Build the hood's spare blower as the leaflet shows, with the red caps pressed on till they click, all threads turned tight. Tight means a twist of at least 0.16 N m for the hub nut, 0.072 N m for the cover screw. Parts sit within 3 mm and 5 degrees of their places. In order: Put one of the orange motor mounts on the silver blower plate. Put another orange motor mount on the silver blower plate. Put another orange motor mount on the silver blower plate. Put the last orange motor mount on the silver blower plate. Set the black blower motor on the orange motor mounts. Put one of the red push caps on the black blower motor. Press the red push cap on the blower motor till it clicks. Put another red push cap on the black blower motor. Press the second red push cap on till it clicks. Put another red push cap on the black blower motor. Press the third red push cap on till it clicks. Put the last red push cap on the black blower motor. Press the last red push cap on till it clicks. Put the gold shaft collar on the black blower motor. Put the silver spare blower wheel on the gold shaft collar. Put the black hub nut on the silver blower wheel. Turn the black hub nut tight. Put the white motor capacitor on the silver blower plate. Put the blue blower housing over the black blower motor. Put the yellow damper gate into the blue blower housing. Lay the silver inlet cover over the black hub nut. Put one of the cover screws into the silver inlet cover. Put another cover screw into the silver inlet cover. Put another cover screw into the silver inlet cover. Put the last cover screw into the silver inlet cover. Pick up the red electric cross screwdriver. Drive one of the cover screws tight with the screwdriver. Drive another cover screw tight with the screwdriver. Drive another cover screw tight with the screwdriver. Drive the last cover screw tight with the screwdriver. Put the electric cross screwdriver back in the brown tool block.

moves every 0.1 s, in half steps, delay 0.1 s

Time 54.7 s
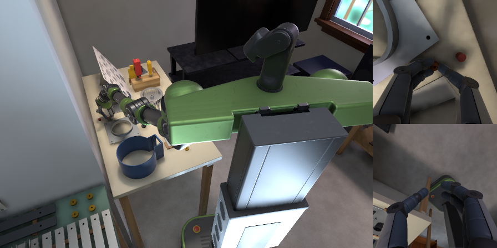C545 R584743501500600500590500456024t500479646i512520647m488520647e607735421 L380762526500600500404500527007t500514645i512490647m488491647e448686454

L505496495
L505482495
L509462495
L516440496500502500500
L541424490500508500500i500507497m500506497
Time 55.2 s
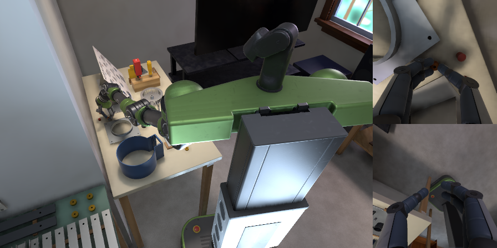C545 R584743501500600500590500456024t500479646i512520647m488520647e607735421 L380760525501600500404501527007t500514645i512489647m488491647e449688453

L569414487500514500500
L593410483500520500500
L606410482500524500500
L612408481500524500500
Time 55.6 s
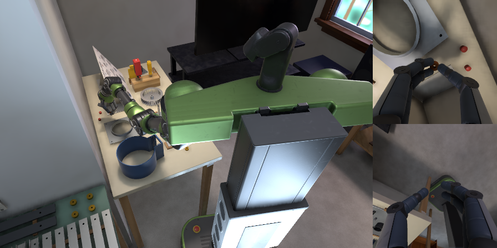C545 R584743501500600500590500456024t500479646i512520647m488520647e607735421 L388748524500600500405500532007t500514645i512490647m488491646e456700448

L614410481500524500500
L614410481500524498500
L614410481498524498500
L613410483498524498500
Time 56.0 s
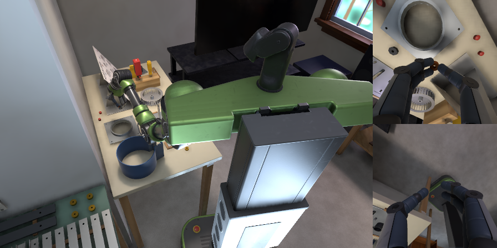C545 R584743501500600500590500456024t500479646i512520647m488520647e607735421 L406734522500600501410499544006t500514645i512490647m488491646e464709444

L615410482498524500500
L619418482500526500500
L623428481500528500500
L630450478500528498500
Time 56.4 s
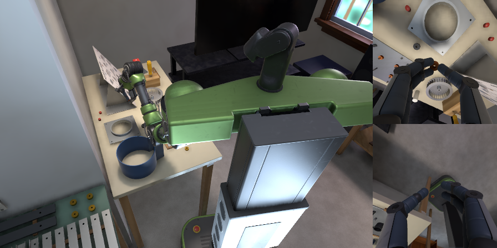C545 R584743501500600500590500456024t500479646i512520647m488520647e607735422 L423720519500600501417499556006t500514645i512490647m488491646e471712444

L636474478498530498500
L638504479498530498500
L635532480498530498500
L629554481500528498500
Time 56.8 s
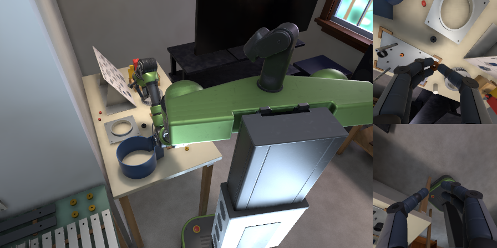C545 R584743501500600500590500456024t500479646i512520647m488520647e607735422 L444714516500600500427499568006t500514645i512490647m488491646e479716443

L622570479500526500500
L620578480500524500500
L618582480500524500500
L619582482500526498500
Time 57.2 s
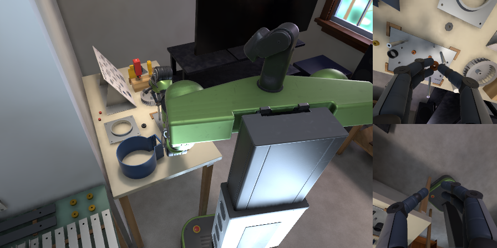C545 R584743501500600500590500456024t500479646i512520647m488520647e607735422 L464723513500600500438500578006t500514645i512490647m488491646e489724435

L619582482500526498500
L618582480500526498500
L614582481500524500500
L603584482502522500500
